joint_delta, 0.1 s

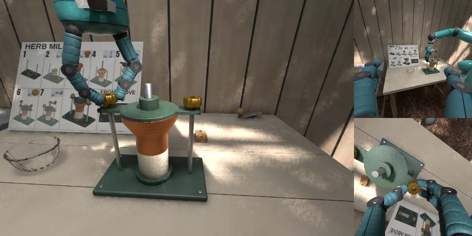R joints 115 45 -92 94 109 -77 -25, 467 -51 171, -1 1 -100, -7 100 1, 17, tips 0 -18 145, 12 16 146, -12 17 146. L joints 13 44 83 117 -55 104 -109, 247 440 375, 68 -72 -11, -73 -69 0, 126, tips 0 75 145, 12 -74 147, -12 -74 147. Torso joints 467. Base. Head -26 23. Camera 190 -41 233, 83 -41 -39, -44 -90 0

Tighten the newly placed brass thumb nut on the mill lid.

R520496467499519522775485t500522489i500482493m500480492 L500498498500498501499500 T501 B500500500 E501500
